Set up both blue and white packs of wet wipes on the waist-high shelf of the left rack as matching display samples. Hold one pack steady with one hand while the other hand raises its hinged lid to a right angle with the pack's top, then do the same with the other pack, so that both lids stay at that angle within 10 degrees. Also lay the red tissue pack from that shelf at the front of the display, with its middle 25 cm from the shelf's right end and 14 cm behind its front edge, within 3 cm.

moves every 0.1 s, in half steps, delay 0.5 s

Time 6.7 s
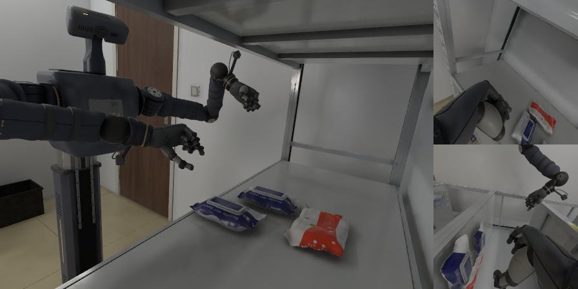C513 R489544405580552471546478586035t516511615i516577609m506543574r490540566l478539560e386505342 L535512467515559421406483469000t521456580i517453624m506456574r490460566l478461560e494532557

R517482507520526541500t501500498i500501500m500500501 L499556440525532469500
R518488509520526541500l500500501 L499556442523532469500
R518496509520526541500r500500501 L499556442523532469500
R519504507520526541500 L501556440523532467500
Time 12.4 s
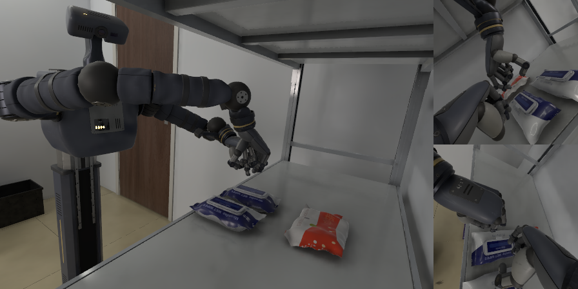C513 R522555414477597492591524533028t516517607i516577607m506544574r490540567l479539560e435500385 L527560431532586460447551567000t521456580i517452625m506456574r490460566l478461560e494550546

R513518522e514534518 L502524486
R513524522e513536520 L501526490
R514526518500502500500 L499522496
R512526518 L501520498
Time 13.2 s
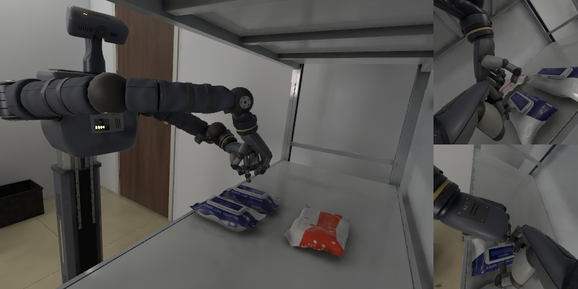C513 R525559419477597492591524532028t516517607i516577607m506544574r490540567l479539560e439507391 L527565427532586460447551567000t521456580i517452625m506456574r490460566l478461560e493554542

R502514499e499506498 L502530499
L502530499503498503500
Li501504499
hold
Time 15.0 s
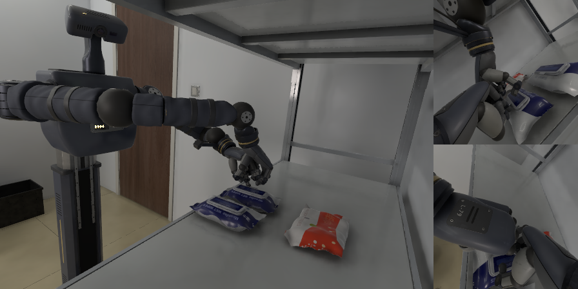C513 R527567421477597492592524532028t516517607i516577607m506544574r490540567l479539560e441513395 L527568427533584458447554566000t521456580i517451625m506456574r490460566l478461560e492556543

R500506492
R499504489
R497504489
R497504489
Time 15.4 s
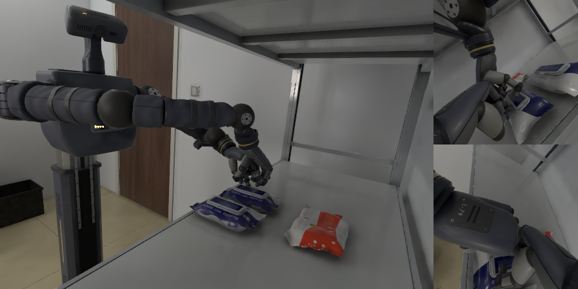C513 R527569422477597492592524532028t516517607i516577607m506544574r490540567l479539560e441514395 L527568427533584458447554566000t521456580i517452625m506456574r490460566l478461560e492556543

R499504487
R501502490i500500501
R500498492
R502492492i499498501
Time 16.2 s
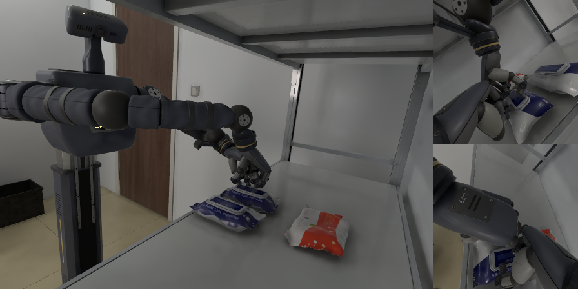C513 R525569419478597492591524533029t516517607i517578608m506544574r490540567l479539560e439514391 L527568427533584458447554566000t521456580i517452625m506456574r490460566l478461560e492556543

R504476491 Li500503499
R501484490i500494498
R501490490
R499492489
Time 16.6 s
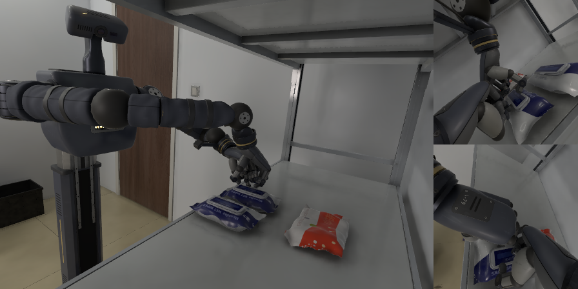C513 R525568419476597492591525533030t516517607i516580610m506544574r490540567l479539560e439513390 L527568427533584458447554566000t521456580i517451625m506456574r490460566l478461560e492556543

R497494487 L504528499
R494494482
R493494480i499499500
R493494480i499502501
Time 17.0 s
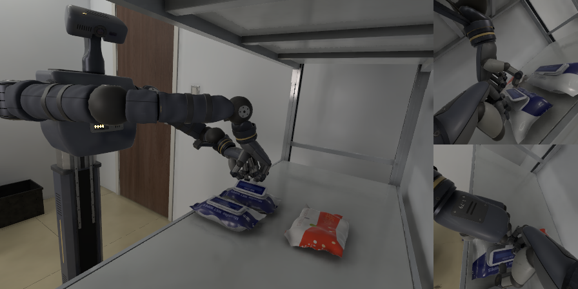C513 R524563417478597492592524532027t516517607i516575607m506544574r490540567l479539560e438511389 L527568427533584458448554566000t521456580i517450625m506456574r490460566l478461560e492556543

R494494484
R496496484i500503501
R497496487
R499498487i500501500
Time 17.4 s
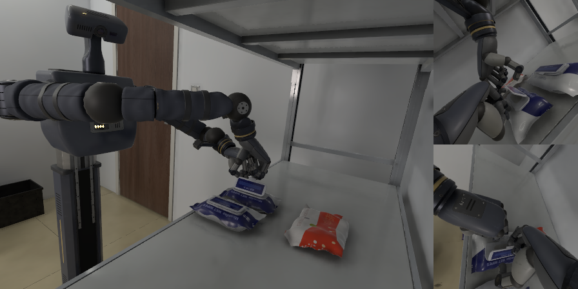C513 R523561414477597492592524532026t516517607i517573607m506544574r490540567l479539560e437510386 L527568427533585458447553566000t521456580i517450625m506456574r490460566l478461560e492556543

R501500490e497492495
R501502490
hold
hold
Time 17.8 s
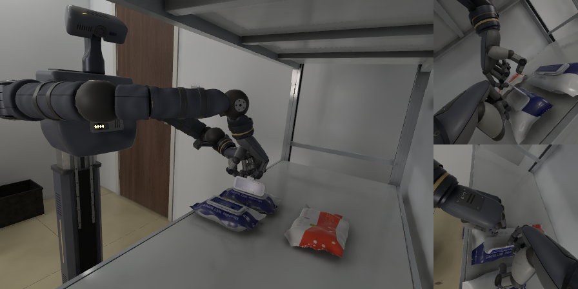C513 R521559411477597492592524532028t516517607i516576608m506544574r490540567l479539560e435509382 L527568427533585458447553566000t521456580i517450625m506456574r490460566l478461560e492556543

hold
hold
Li501505498
hold
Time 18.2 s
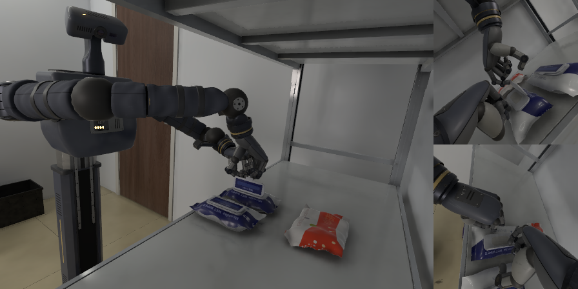C513 R520559410477597492592524532028t516517607i516576608m506544574r490540567l479539560e434508381 L527568427533585458447553566000t521456580i517450625m506456574r490460566l478461560e492556543

R504504499
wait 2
R507498506 Li500504498
R510492511 Li500503498
R510484509
R505478503
R502470499 Li500502499
R502462494502502501500 L504530501
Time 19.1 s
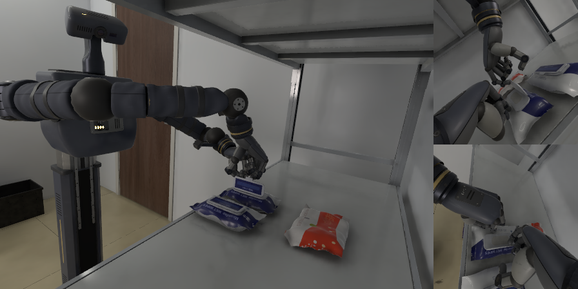C513 R520559410477597492592524532028t516517607i516576608m506544574r490540567l479539560e434508381 L527568427533585458447553566000t521456580i517451625m506456574r490460566l478461560e492556542

R495460488502506501500 L512530501
R487464480499510502500 L524528502
R481478470499512502500 L543528503i500501499
R479496461500514500500e474482458 L559530505i500499500
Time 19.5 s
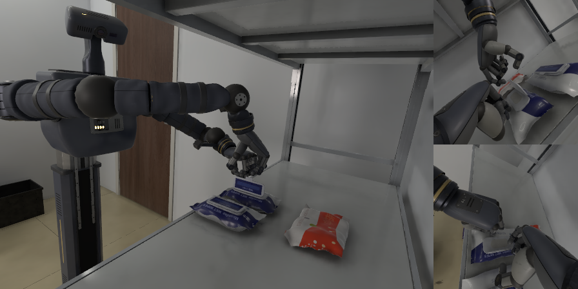C513 R521555412477597492592524532028t516517607i516576608m506544574r490540567l479539560e435506383 L527568427533585458447553566000t521456580i517451625m506456574r490460566l478461560e492556542

R476510458500514500500 L554530506
R473516460501514502500 L540530504
R473520462501510502500 L522528502i499498500
R477522463499508502500 L514526502i499497500
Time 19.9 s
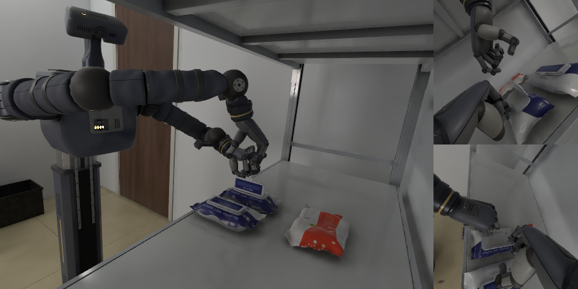C513 R518546409477597493593524527028t516517607i516576608m506544574r490540567l479539560e432502379 L529568427533585458448553566000t521456580i517453624m506456574r490460566l478461560e493555542

R476524465499506502500 L510516503i499496500
R478526467500504500500 L510506503
R479524470500504500500 L508492502i499495501
R482520475 L502476501
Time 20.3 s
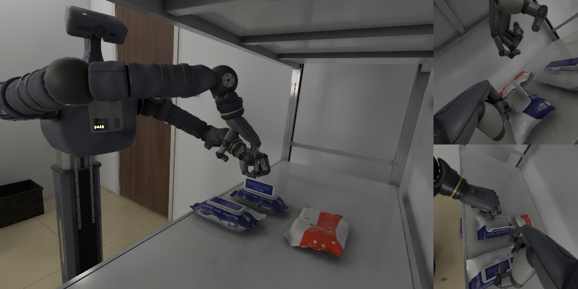C513 R511547401476597496595524518028t516517607i516576608m506544574r490540567l479539560e425501369 L537568427533585458447553566000t521456580i517452624m506456574r490460566l478461560e494553542

R484512481 L493454504i499494501
R489508489 L482438506i500499500e513468506
R493504496 L468426504i500501500
L457424497
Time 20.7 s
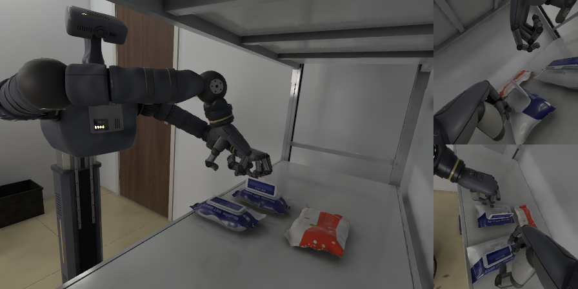C513 R506552394476597497596524514028t516517607i516576608m506544574r490540567l479539560e419503362 L538568428532586459447552567000t521456580i517452624m506456574r490460566l478461560e495552542

L442434485i500499501
L430452469502500501500
L425480455
L427506446501500502500
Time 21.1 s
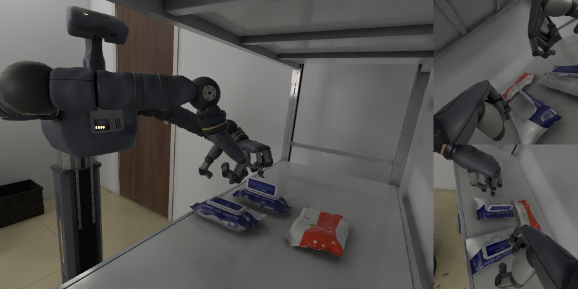C513 R503555391476597497596524513028t516517607i516576608m506544574r490540567l479539560e416504359 L536557428532586460446551567000t521456580i517452624m506456574r490460566l478461560e497547542

L437530440
L452546440e496534437
L466554448
L482552458
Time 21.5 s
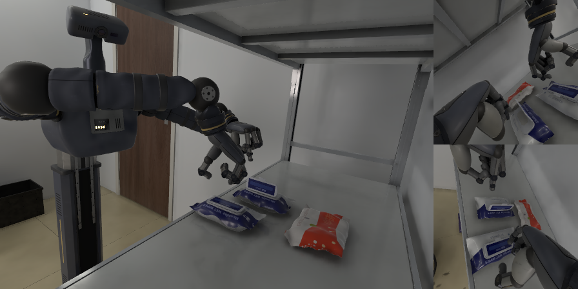C513 R503555391476597497596524513028t516517607i516576608m506544574r490540567l479539560e416504359 L523545424532586460446551567000t521456580i518453624m506456574r490460566l478461560e500546533

L491542471
L497528481
L496514491500502500500
L499504498
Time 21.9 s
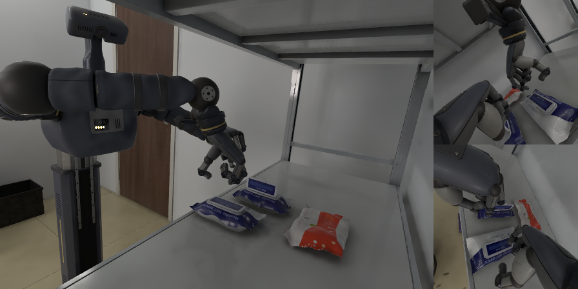C513 R503555390476597497596524513028t516517607i516576608m506544574r490540567l479539560e416504359 L510552412531587461446550567000t521456580i518453624m506456574r490460566l478461560e499553520

L500500500
hold
hold
hold
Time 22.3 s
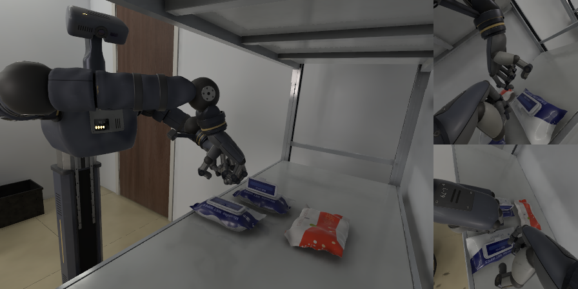C513 R503555390476597497596524513028t516517607i516576608m506544574r490540567l479539560e416504359 L509560406531587461446550568000t521456580i518453624m506456574r490460566l478461560e498557516

hold
hold
R496498501
R496496501
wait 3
R504506507e505496505 L500506494
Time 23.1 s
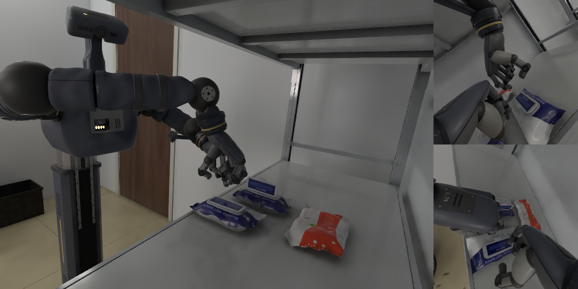C513 R503555391476597497596524513028t516517607i516576608m506544574r490540567l479539560e416504359 L509560406531587461446550568000t521456580i518453624m506456574r490460566l478461560e498557517

R507510512 L500512485
R512516518 L498518483
R513520520 L498522485
R513524522 L498524491
R511524520 L499524498
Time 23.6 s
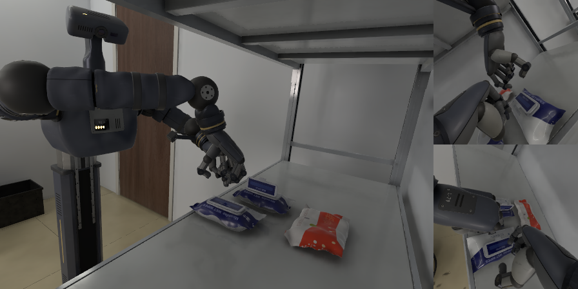C513 R502554391476597497596524513028t516517607i516576608m506544574r490540567l479539560e416503359 L509560406531587461446550568000t521456580i518453624m506456574r490460566l478461560e497558516

R510526517 L500522500
R509528513 L500518500
R506528510 L500518500
R502524507 L500520500
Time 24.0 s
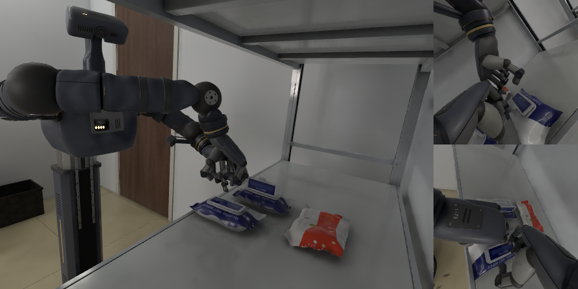C513 R505558394476597497596524513028t516517607i516576608m506544574r490540567l479539560e420505362 L508564403531587461446550568000t521456580i518453624m506456574r490460566l478461560e496560514

R501520502 L500524500
R502518499 L502528499
L503528497i500501500
hold
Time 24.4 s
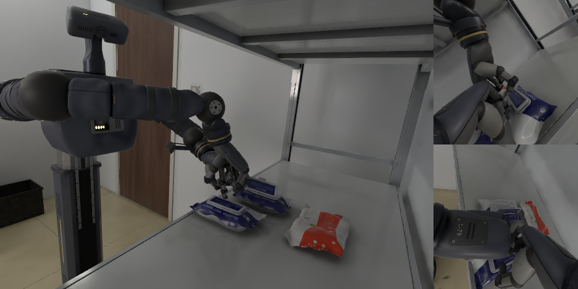C513 R507564398476597497596524513028t516517607i516576608m506544574r490540567l479539560e422508364 L508568402531586460446550568000t521456580i518453624m506456574r490460566l478461560e495562515

R504508499t499501500 L505528495i500502499
Li500504499
R504508499
R505516497 Li500504499
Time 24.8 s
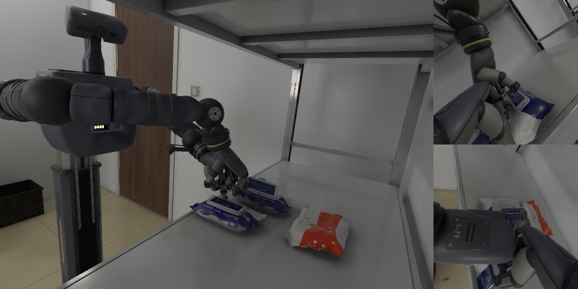C513 R507566398476597497596524513028t516517607i516576608m506544574r490540567l479539560e422510364 L508568403532585459447552567000t521456580i517450625m506456574r490460566l478461560e494563516

R507524496498498501500t501500500
R505524495 Li501506498
R503518495 Li501507498
R500512492e500490500
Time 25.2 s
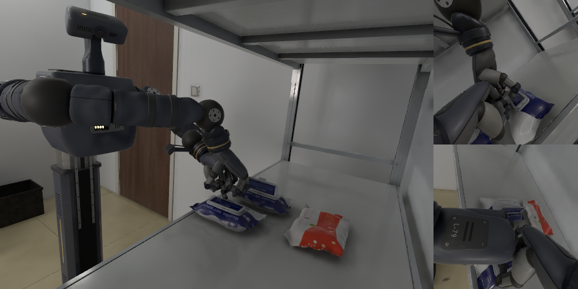C513 R507567399476597497596524514027t515518606i516576608m506544574r490540567l479539560e422510364 L507568403532585458447553567000t521456580i517449626m506456574r490460566l478461560e494563516

R499508489e497490497 Li501507497e502496494
R495508486
R495508486t501499500 L505528497507498504500
R495506486 Li501506498
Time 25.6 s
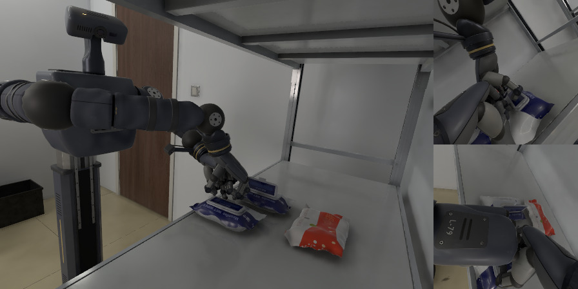C513 R507569398476597497596524514027t516518607i516576608m506544574r490540567l479539560e422512364 L508568403532585458447553567000t521456580i517449625m506456574r490460566l478461560e494563516

R495506486
R499502489t499500500i499500501
R499496489 Li501506498
R499492487i499499501
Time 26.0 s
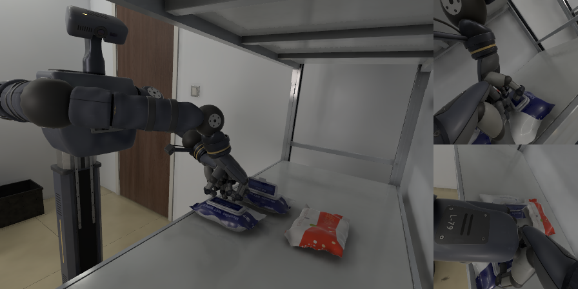C513 R506570397476597497596524514027t516518607i517576607m506544574r490540567l479539560e421510363 L508568403532585458447553567000t521456580i517452624m506456574r490460566l478461560e495562516

R501488488
R501486488i499497500
R501482488i499495499 Li501508497
R501478488i500494498
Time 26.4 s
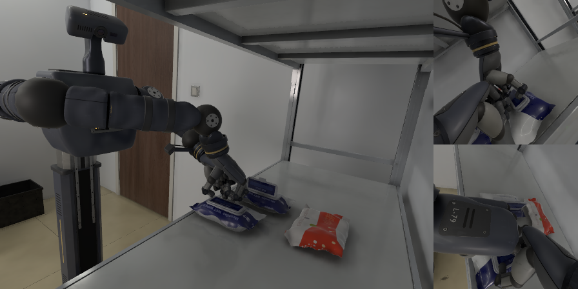C513 R505569396476597496596524515028t517517607i516578607m506544574r490540567l479539560e421510362 L508568403532585459447552567000t521456580i517451625m506456574r490460566l478461560e495562515

R503476488i500492496 Li502510496
R497484487i500493497
R497492487i500495498 Li502510496
R496494484 Li502513495
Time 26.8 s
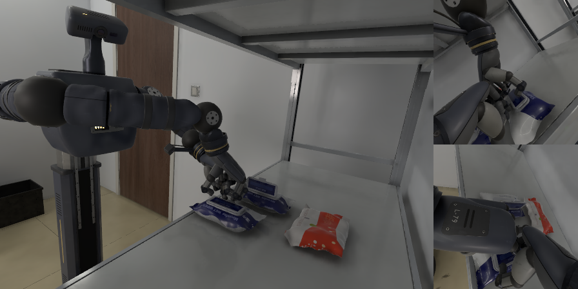C513 R505568395475597496596525515030t516517607i516581610m506544574r490540567l479539560e420509362 L508568402532585459447552567000t521456580i517450625m506456574r490460566l478461560e495562515

R492494481 L504528499i502515494
R489494479
R490496477i499499501
R492492481i499502501
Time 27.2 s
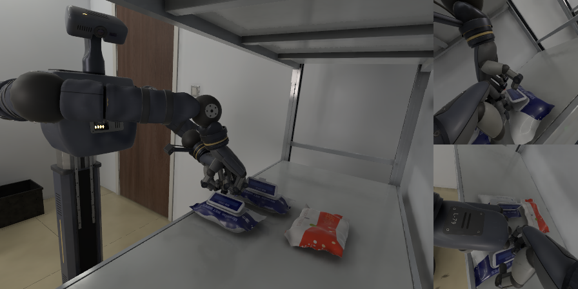C513 R504563394476597496596524514027t516517607i516576607m506544574r490540567l479539560e419507361 L508568402532585459447552567000t521456580i517448626m506456574r490460566l478461560e495562515

R494492484i499503501 Li502512495
R495494486
R497498489
R499500489i500501500 Li502513495
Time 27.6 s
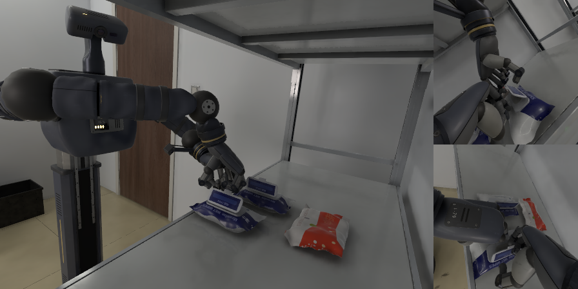C513 R502562391476597496596524514026t516517607i517573606m506544574r490540567l479539560e416507359 L508568402532585459447552567000t521456580i517450625m506456574r490460566l478461560e495562515

R500500492
R502502494
Li503515494
hold
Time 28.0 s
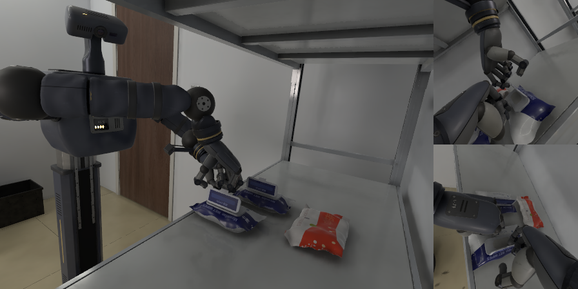C513 R500560388476597496596524514027t516517607i516576607m506544574r490540567l479539560e414506357 L508568402532585459447552567000t521456580i517450625m506456574r490460566l478461560e495562515

hold
L503528503i503515494
Li503515494
R506504500 Li503516494
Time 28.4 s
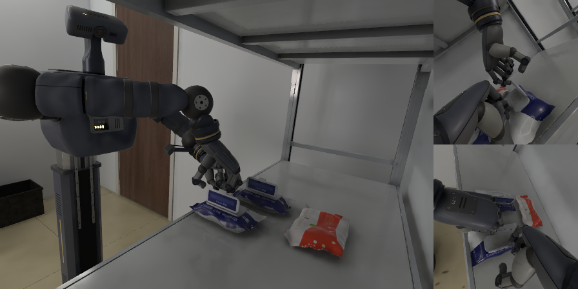C513 R499559387476597496596524514028t516517607i516576607m506544574r490540567l479539560e414506357 L508568402532585459447552567000t521456580i517450625m506456574r490460566l478461560e495562515

Li503515494
hold
R504502499 Li503516493
Li503515494
hold
R505498503
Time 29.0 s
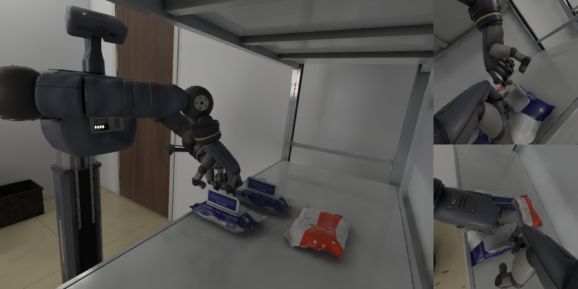C513 R500560387476597496596524514028t516517607i516576607m506544574r490540567l479539560e414506357 L508568402532585459447552567000t521456580i517451625m506456574r490460566l478461560e495562515

R510492509 L503526503
R508478508 L503518503
R501464502501502498500e498474501 L501508504
R482452491500502492500 L501494504
R460444479502502484500 L499480502i503513494
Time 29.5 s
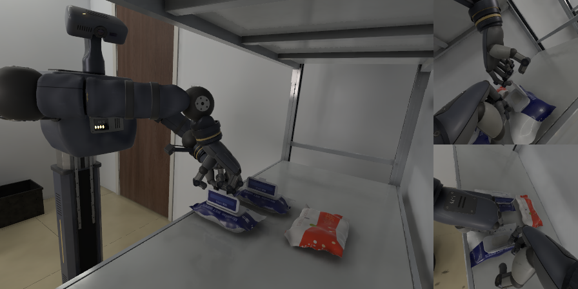C513 R500560387476597496596524514028t516517607i516576607m506544574r490540567l479539560e414506357 L508568402532585459447552567000t521456580i517451625m506456574r490460566l478461560e495562515

R439448465504502478500 L495458503i502508496
R425462455503502474500 L490438506502500501500i500498501
R418478451503504472500 L499422512507498506500i499493503
R416490451505504472500e371518449 L514414516511494511500i498492503e531440475
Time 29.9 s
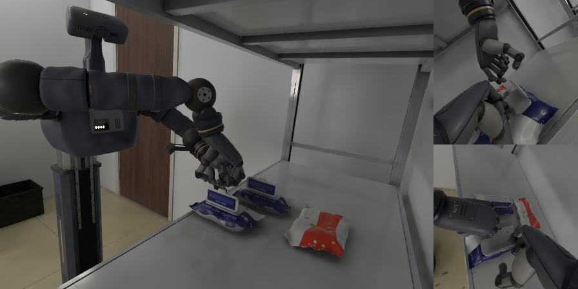C513 R500553387478598496597522513028t516517607i516576607m506544574r490540567l479539560e412502356 L508567403531586461446550568000t521456580i518458622m506456574r490460566l478461560e495561515

R418496451505502474500e368522461 L537420518516492517500i499497501e532430473
R418498451504502476500e371530472 L556434517520488520500i500498501
R418502449504502478500e374530485 L567450513521488522500
R418504449503502482500 L572466511523488523500
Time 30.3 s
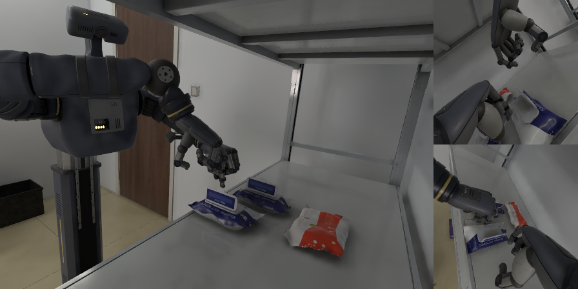C513 R486544379497600498599503512028t516517607i516576607m506544574r490540567l479539560e390502344 L508555404530588463445548568000t521456580i518457623m506456574r490460566l478461560e499556512

R418504451502502486500 L575478507523488523500
R418504451501502488500 L576486501523488523500
R418508451502500492500 L574504493523488523500
R420508452502500494500 L572520484521488522500
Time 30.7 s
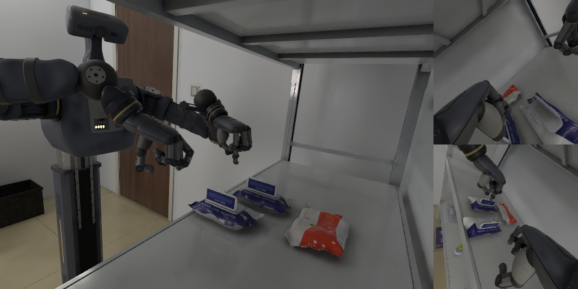C513 R469544369516599501598484510028t516517607i516576607m506544574r490540567l479539560e363507338 L518541408520595477434530569000t521456580i518453624m506456574r490460566l478461560e504542506

R429508456501500496500 L557538474516490517500
R439506463501500498500 L535548468512494509500
R455504474 L518546472505496503500
R470504482 L508534479
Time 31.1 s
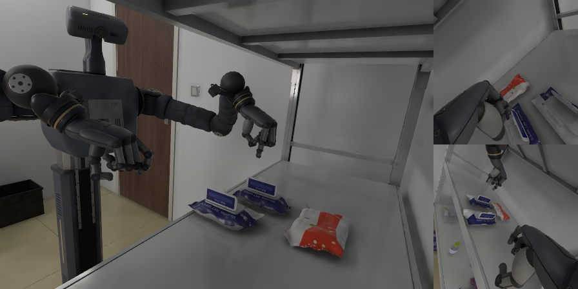C513 R451544359525597501596475508028t516517607i516576607m506544574r490540567l479539560e338513341 L533539409504600495425506566000t521456580i518452624m506456574r490460566l478461560e506532497

R484502492500500500500 L503520490
hold
hold
hold
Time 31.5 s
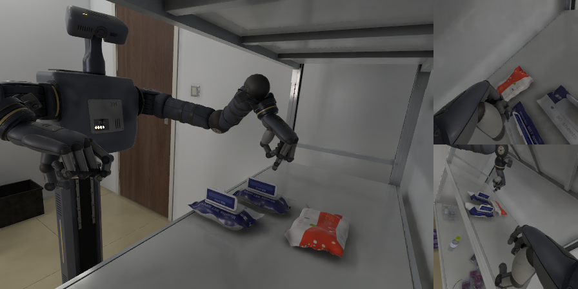C513 R438546351527596502596473508028t516517607i516576607m506544574r490540567l479539560e323515348 L541547403494600505422492562000t521456580i518452624m506456574r490460566l478461560e503529487

hold
hold
R498500499
R496498501
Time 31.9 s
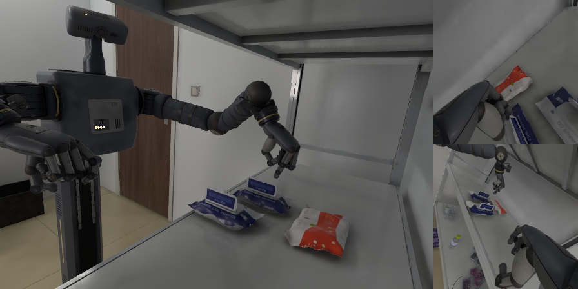C513 R436546350527596502596473508028t516517607i516576607m506544574r490540567l479539560e321515349 L541550401495600504422493562000t521456580i518452624m506456574r490460566l478461560e503531486

hold
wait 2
Lt501500501i499498501
Lt510491505i498481504m500500510r500500503
Lt523476508i499448501m498483538r499498522l500501509
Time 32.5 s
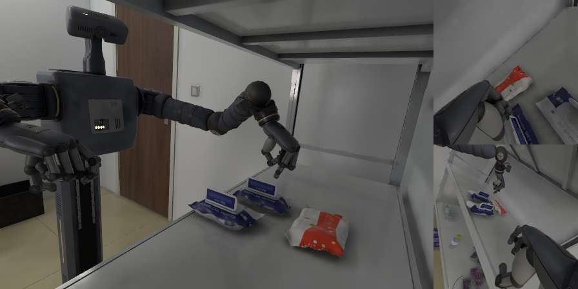C513 R435546350527596502596473508028t516517607i516576607m506544574r490540567l479539560e320515349 L541550401495600504422493562000t521456580i518452624m506456574r490460566l478461560e503531486

Lt531462505i505420484m497435550r496466551l495489533
Lt527456495i509422468m498401525r493414541l486449543
Lt514460483i509451470m500406490r493397508l479421520
Lt505476484i507478481l486428495
Lt496488491i503493492m501482485l493460481
Lt496496497m501495495r500494493l502487489
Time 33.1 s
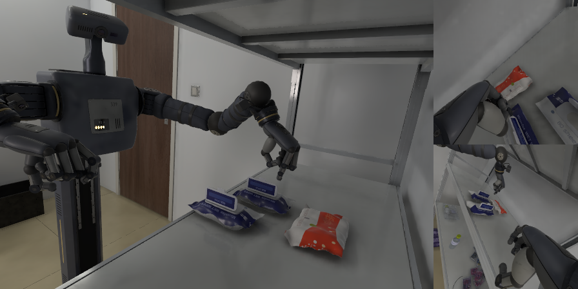C513 R435546350527596502596473508028t516517607i516576607m506544574r490540567l479539560e320515349 L541550401495600504422493562000t536442588i516421629m505452599r490461579l478462564e503531486

L501504498503500503500t497499500i501497496r500497496l501495495
L504514493508502508500m500499499r500498497l502498498
L508530486512502516500t500500501i501496496r500498497
L514554479517502521500r500499498
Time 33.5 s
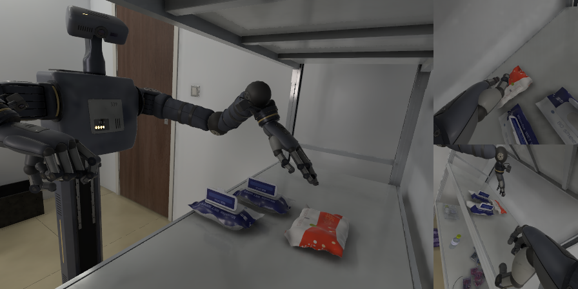C513 R435546350527596502596473508028t516517607i516576607m506544574r490540567l479539560e320515349 L541550401495600504422493562029t559398575i526359601m504349605r482358601l459385593e503531486

L514570479517502521500r500498497
L510570484512502516500i500499498r500497497
L506558493506502508500t501500500i500500499
L505540497i500501500
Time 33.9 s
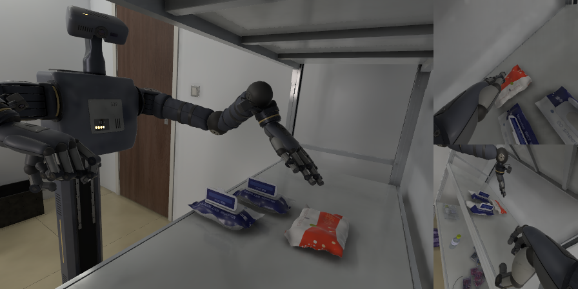C513 R435546350527596502596473508028t516517607i516576607m506544574r490540567l479539560e321515349 L542552401491599508423488562029t555396574i527358599m505347602r482356599l460377585e501529481

L504526501r500498497
Lt498499500r500499499
Lt499500500r499500500
Lr500501501
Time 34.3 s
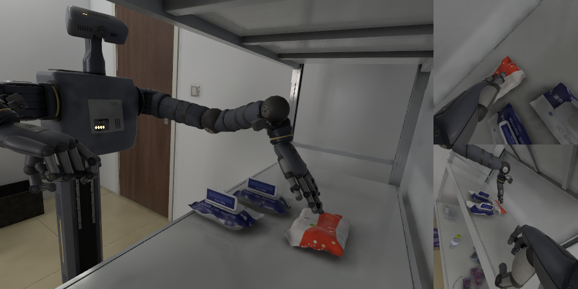C513 R435546350527596502596473508028t516517607i516576607m506544574r490540567l479539560e320515349 L543565397477595519427470561030t556396575i527356596m504347602r483356599l460377585e496527470

Lm500501501
hold
Lm500501501
L496504493
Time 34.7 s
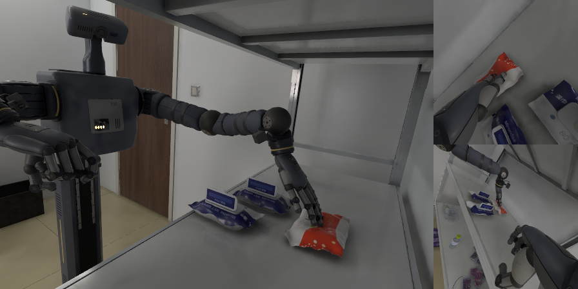C513 R435546350527596502596472508028t516517607i516576607m506544574r490540567l479539560e321515349 L544569397478596519427471562029t556396574i527357597m504346601r483354596l460377585e496529470

L489506479500500500500
L477508461497502497500m500501501
L465512445495504495500
R501500498 L454514432493506494500m503501502
